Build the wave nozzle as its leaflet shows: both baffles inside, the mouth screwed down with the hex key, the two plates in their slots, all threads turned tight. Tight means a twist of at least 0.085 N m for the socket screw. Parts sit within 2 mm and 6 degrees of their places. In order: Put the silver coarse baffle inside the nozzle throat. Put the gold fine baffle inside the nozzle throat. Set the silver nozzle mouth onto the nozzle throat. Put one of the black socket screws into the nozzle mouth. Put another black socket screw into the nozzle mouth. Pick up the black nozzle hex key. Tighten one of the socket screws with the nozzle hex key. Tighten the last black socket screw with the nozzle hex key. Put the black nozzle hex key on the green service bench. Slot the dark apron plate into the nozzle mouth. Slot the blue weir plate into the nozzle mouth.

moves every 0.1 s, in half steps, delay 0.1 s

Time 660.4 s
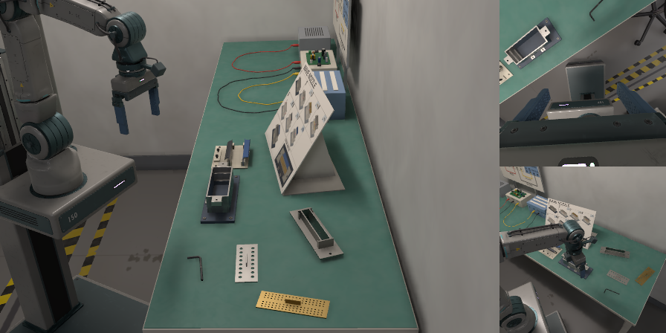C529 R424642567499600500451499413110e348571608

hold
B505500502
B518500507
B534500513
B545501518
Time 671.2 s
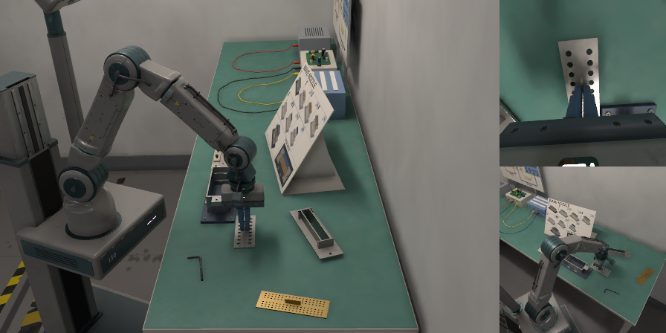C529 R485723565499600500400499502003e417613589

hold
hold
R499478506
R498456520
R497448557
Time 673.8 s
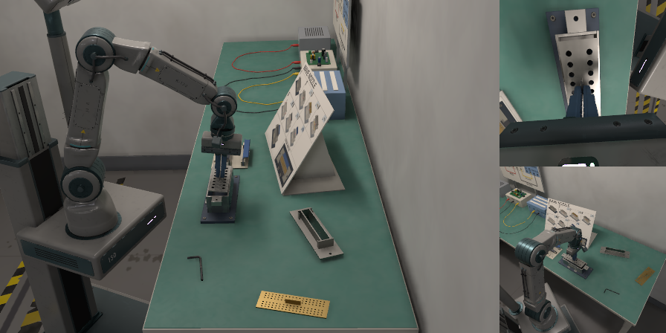C529 R466705606488599501401488504003e397604601

R504508499
R508502500
hold
R504498501500500500500
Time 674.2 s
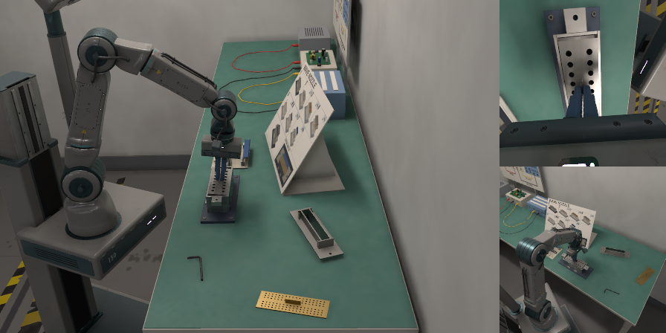C529 R467707606487599501401487504003e398605601

hold
hold
R502500500499500496500
R502500500498500487500
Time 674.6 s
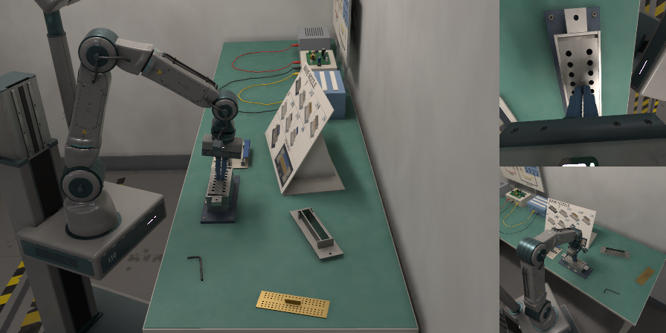C529 R467707606487599501401487504003e398605601

R502502500499500484500
R500504500499500484500
R500508500498500487500
R498508500497500493500
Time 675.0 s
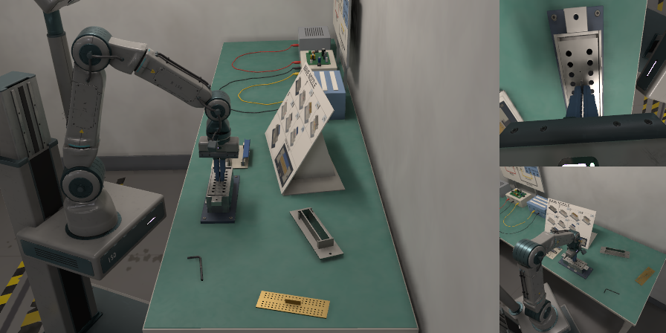C529 R467708606498600500400498504003e393603601

R498510502496500499500
R498510502496500501500
R498510500496500499500
R498506500496500499500
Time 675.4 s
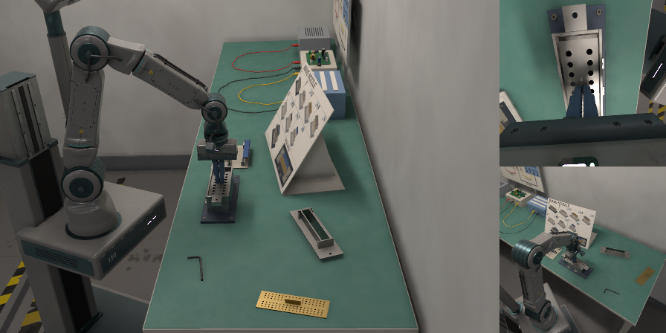C529 R466710606499600497400499504003e394604601

R500502502
R499500506
R499500506
R499502504504500501500
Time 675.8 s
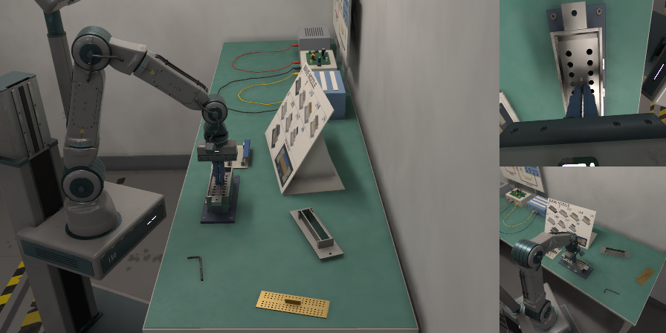C529 R466711607500600495400500504003e394604601

R500506502506500501500
R500508500506500499500
R500510500504500499500
R500510498
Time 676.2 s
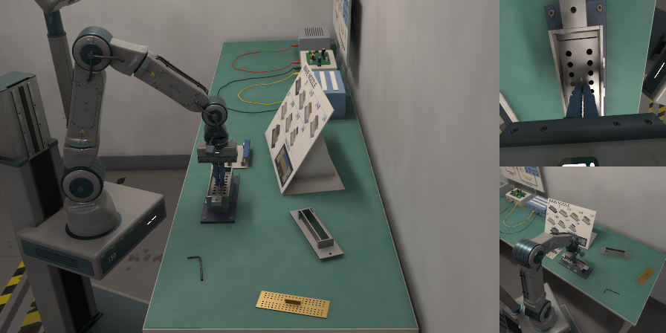C529 R466713607500600499400500504003e395604601

R500510498
R498510498
R498510500
R500510500
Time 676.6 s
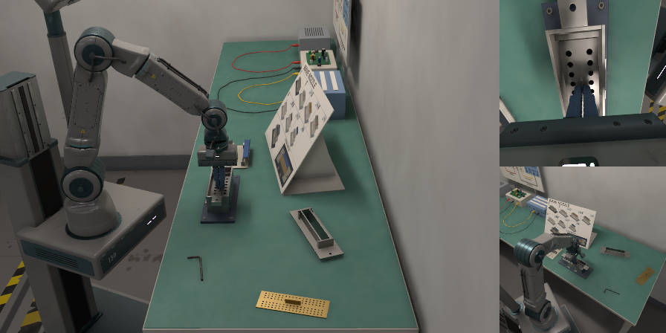C529 R466715607500600500400500503003e396604601

R500510500
hold
hold
R500502500500500500510
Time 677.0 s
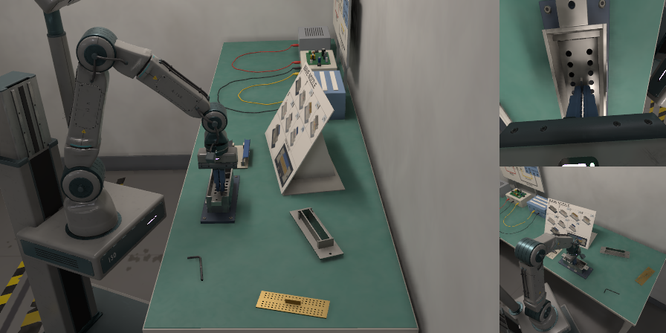C529 R466717607500600500400500503003e397604601

hold
hold
hold
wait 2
R498474500
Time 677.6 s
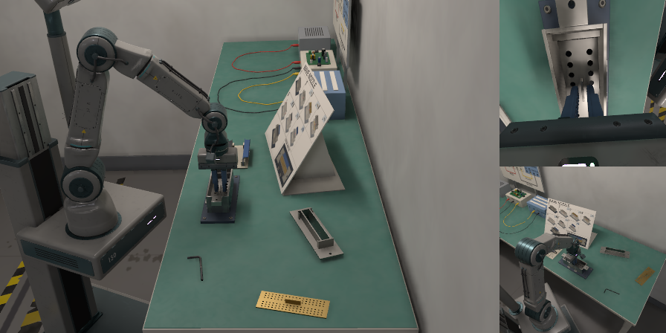C529 R466717607500600500400500504013e397605601

R501450494
R509438473500492500500
R520442447500482500511
R530464420500472500500
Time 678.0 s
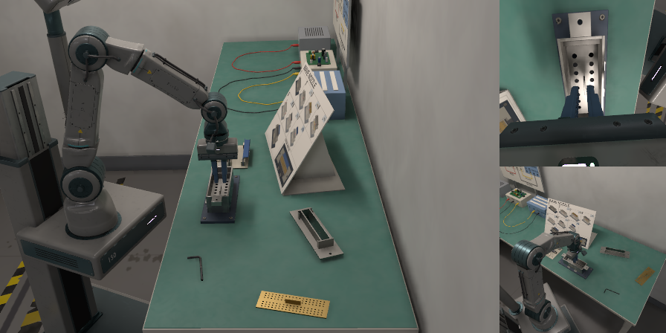C529 R468705601500600500400500497014e392603599

R537486403500466500500
R540500396498466502500
R539502393498466502500
R538506395498464500500
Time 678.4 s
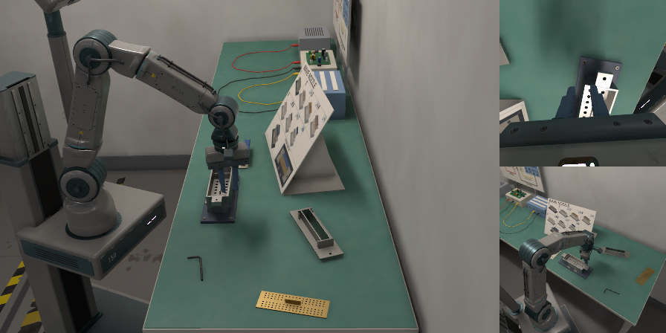C529 R477704579499600499404499472024e400605595

R538510395498464500500
R538512397498466500500
R540512398498466500500
R540510396498464498500
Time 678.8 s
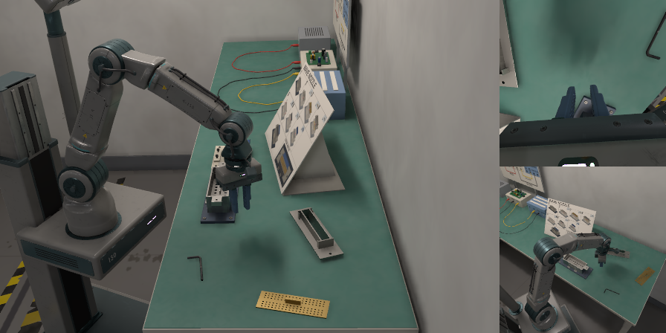C529 R485706557499600499415499448024e411610587

R538510395498464498500
R538512395498466500500
R538512397496466499500
R538512397496464497500
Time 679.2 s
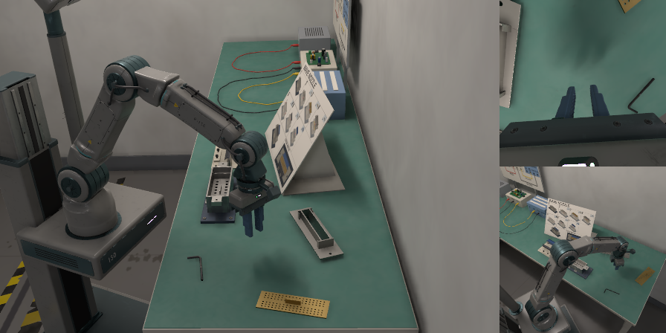C529 R494708534500600498431498427024e422619575

R538510397498464498500
R540512398498466500500
R540512398498466500500
R538512399498466498500
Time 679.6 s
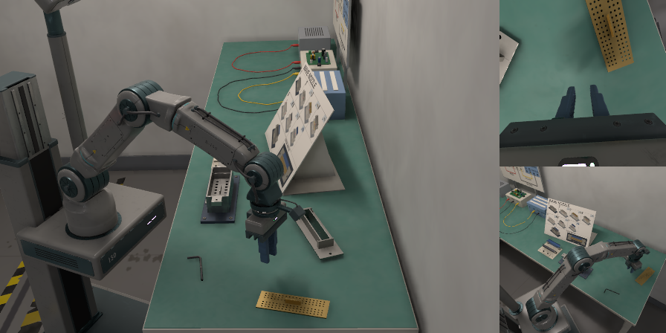C529 R502711512501600497453498412024e430632561

R535512405498466498500
R529508424498474500500
R522506447498482500500
R512502470498490498500
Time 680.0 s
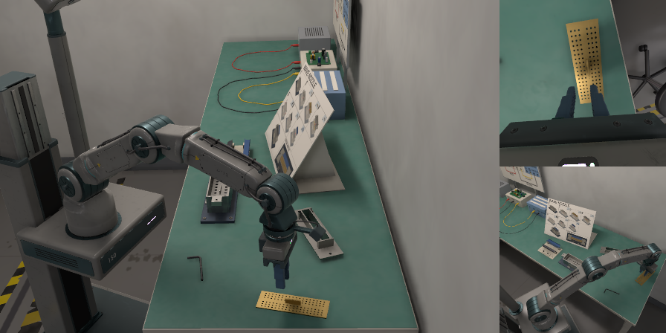C529 R509713495502600497472498404024e437648549

R505502485500496498500
R503500494500498500500
hold
R500498498
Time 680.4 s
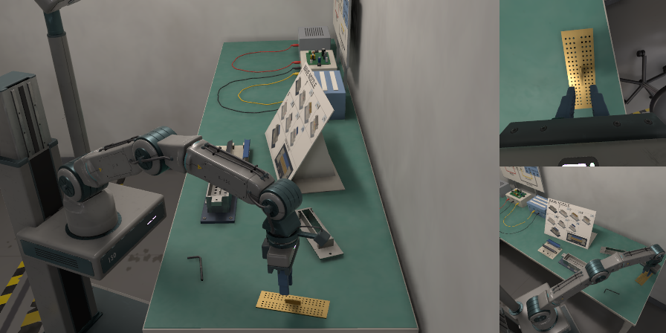C529 R509713493502600498474498403024e438651547

hold
R500500500
hold
R502502500
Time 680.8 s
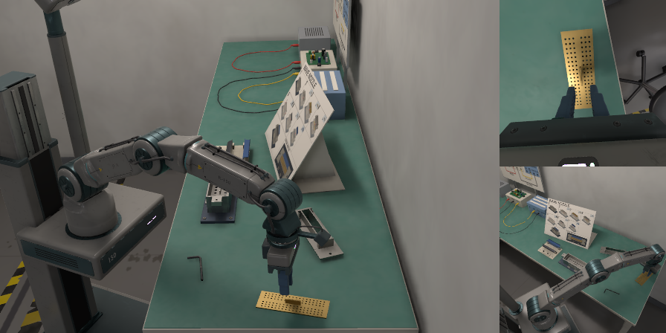C529 R509713493503600497474498403024e438651547

R506512499
R510524500
R510534500
R508536500
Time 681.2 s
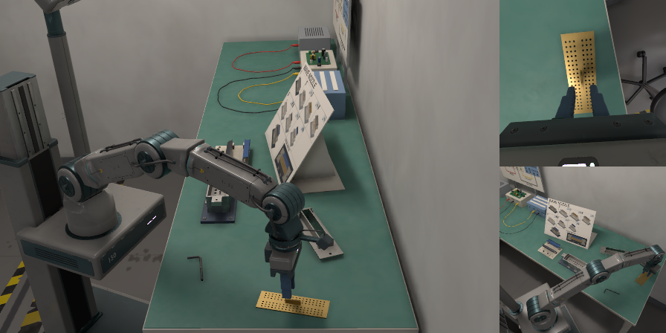C529 R511718493502600497474498404024e439654547

R504534499
R502528498
R500516500
hold
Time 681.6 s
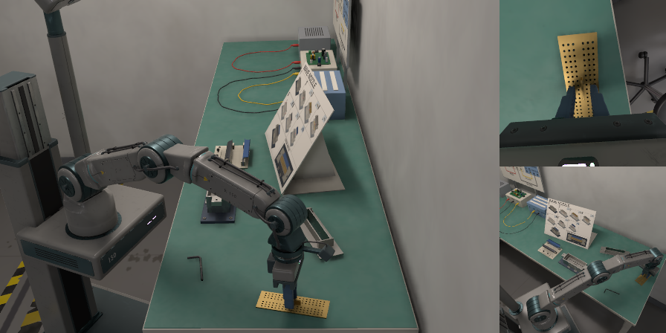C529 R512723492502600498474498404024e440656546

hold
R500498500500500500476
hold
hold
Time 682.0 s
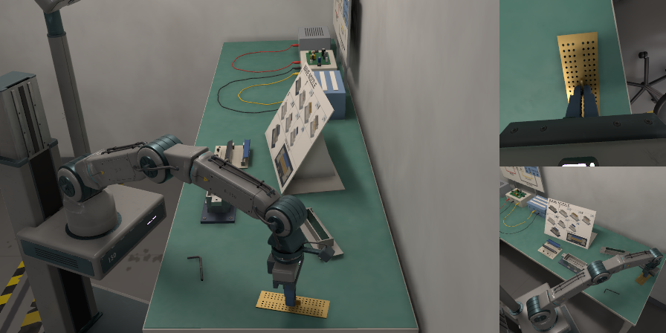C529 R512723492502600497474498404003e440656546

hold
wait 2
R499478506
R497460518500506500500
R488458551500516498500
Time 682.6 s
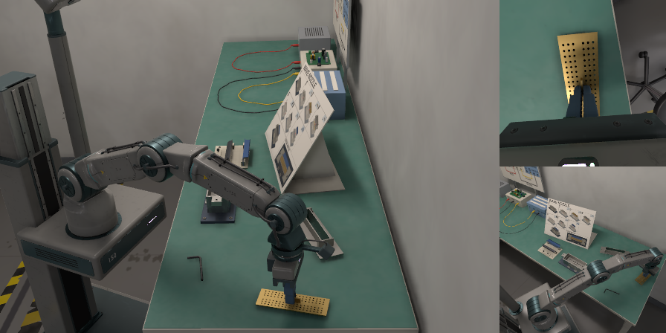C529 R511719494503600497472498404003e439653548

R478472581500526500500
R473478599500532500500
R475482601500534500500
R475486601502534500500
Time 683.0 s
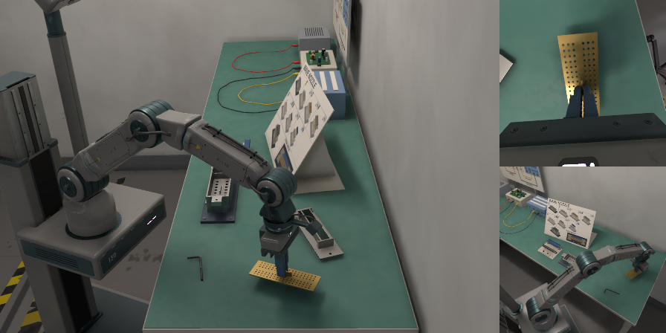C529 R506715514503600496452498413003e433634562

R476486603502534500500
R476486603502534500500
R475486601502534500500
R475486601502534500500
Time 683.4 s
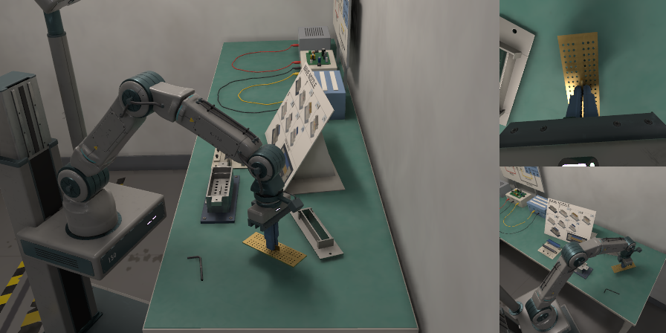C529 R501712536502600497431499428003e427622576

R474486603500534500500
R474486603500532500500
R475486601502532500500
R476486601502534500500
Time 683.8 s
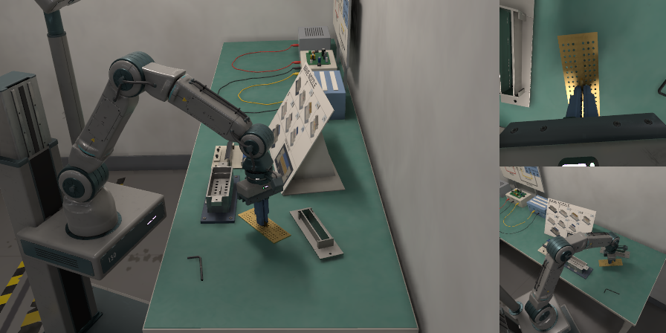C529 R495709558502600496415499448003e419615588

R476488603502534500500
R474488603500534500500
R475486601500534500500
R476486603502534500500
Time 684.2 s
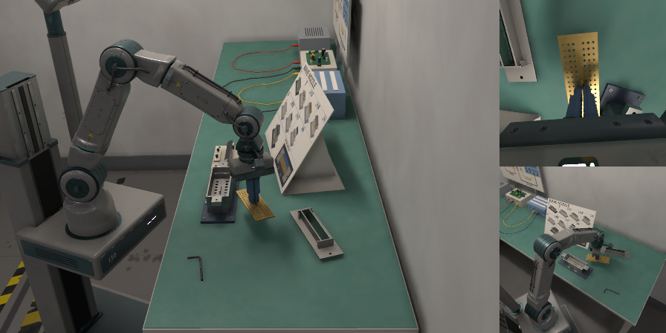C529 R490707580501600496404500471003e412610597

R476486601502534500500
R475488599502532500500
R476488591500530500500
R483490570500524500500
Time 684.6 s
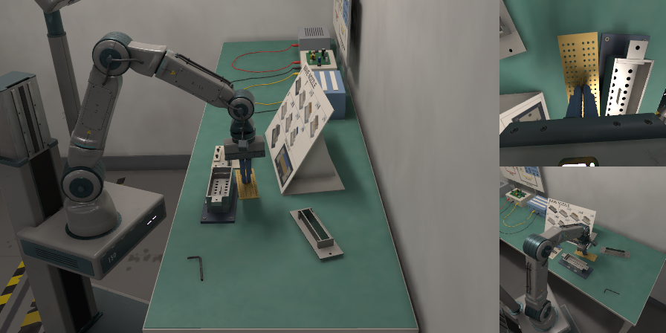C529 R485704602500600496400500495003e406608603

R489492547500516500500
R493496525502508500500
R497498514502504500500
R499498506
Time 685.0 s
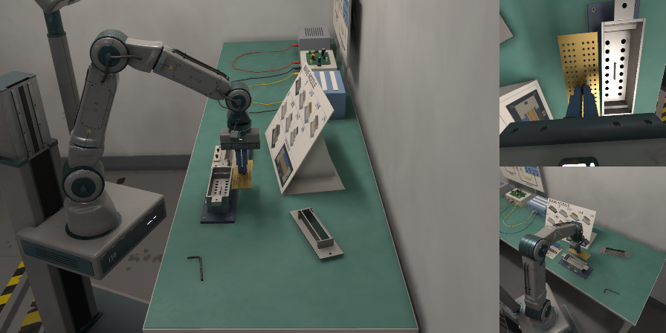C529 R483703609500600497400500503003e404607605

hold
hold
hold
R478498496497500504500
R453498491494500509500
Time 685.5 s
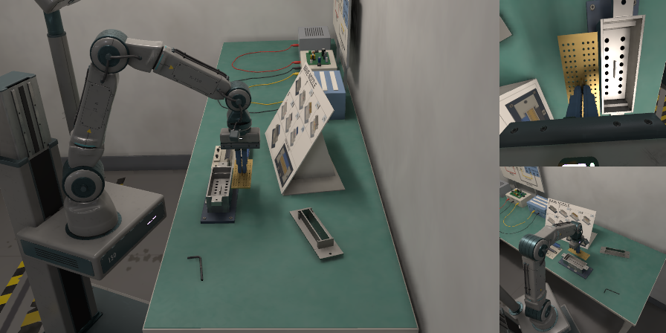C529 R483703609499600497400499504003e403607605

R433498487493500515500
R427498486493502517500
R443504491493500513500
R466510498
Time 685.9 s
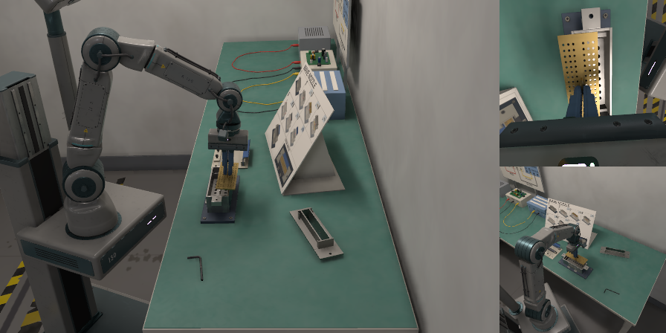C529 R469703606489599492401490505003e397605604

R486514499500500502500
R496512499
R506506503
R509502508
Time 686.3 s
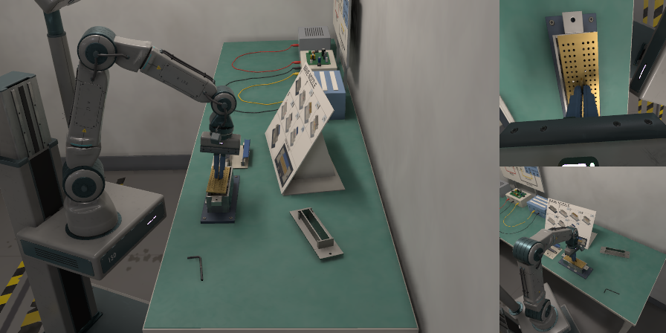C529 R466706606488599491401488504003e397605604

R507498507
hold
hold
hold
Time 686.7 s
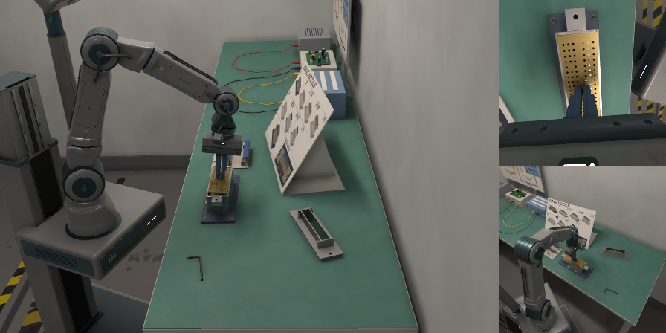C529 R467707607487599490401487504003e399605605

hold
R502496502
R502498502505500497500
R502500502507500495500
R502500502507500493500
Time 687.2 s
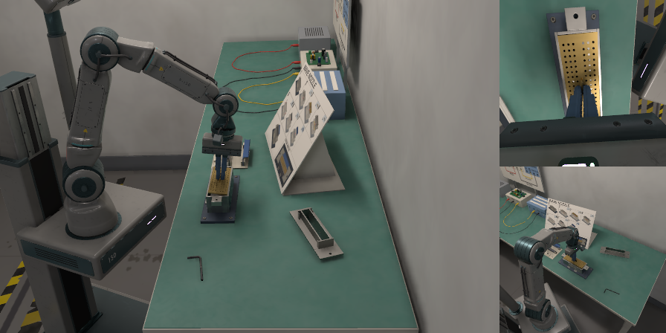C529 R467707607488599493401489504003e398605604

R500502502506500489500
R500504502503500484500
R500506500501500486500
R498508500500500490500
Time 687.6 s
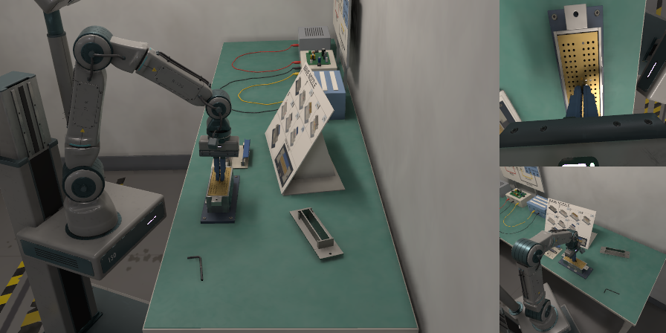C529 R467708607497600496400498504003e394604603

R498510500
R498510498500500498500
R500510498
R500510500
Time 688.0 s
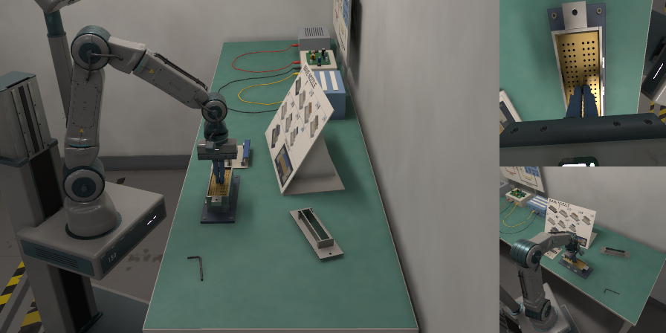C529 R467711607500600496400500504003e393604603

R498508500
hold
hold
R500498500
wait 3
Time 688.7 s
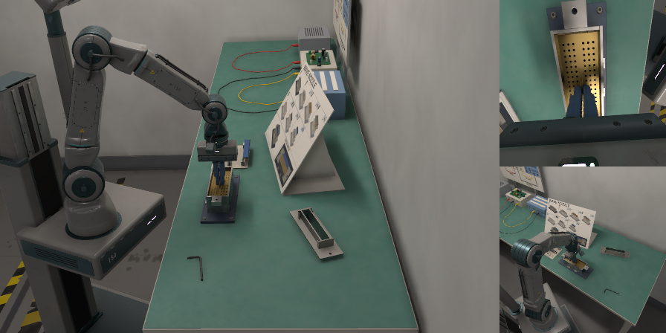C529 R467711607500600496400500504003e394604603

R500500500500500500510
hold
hold
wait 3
R500480498
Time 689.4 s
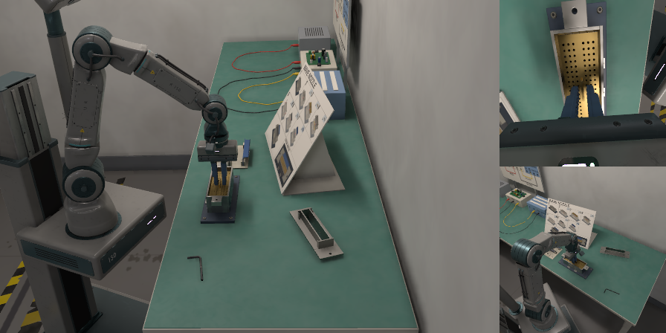C529 R467712607500600496400500504013e394604603

R507460493
R535460474500494498500
R568474454502490500533
R587490441502488500500
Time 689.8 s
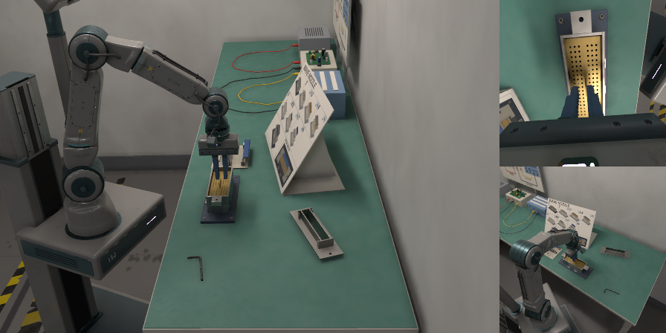C529 R472705603501600496400501501013e396604602

R591498440502486500500
R589506438500486500500
R591512438500486498500
R591514438502486498500
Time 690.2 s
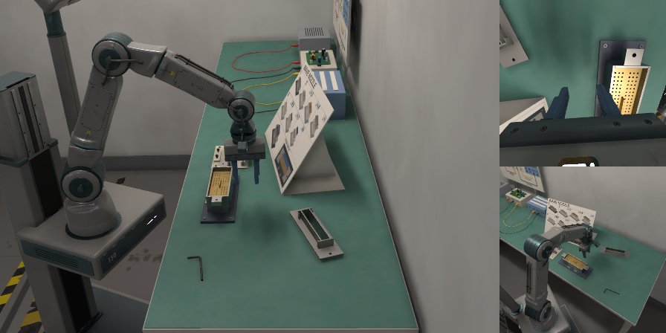C529 R491705590500600497400500491046e414611600

R589516438502486500500
R589518440500486500500
R589516442500486498500
R586514443500486498500
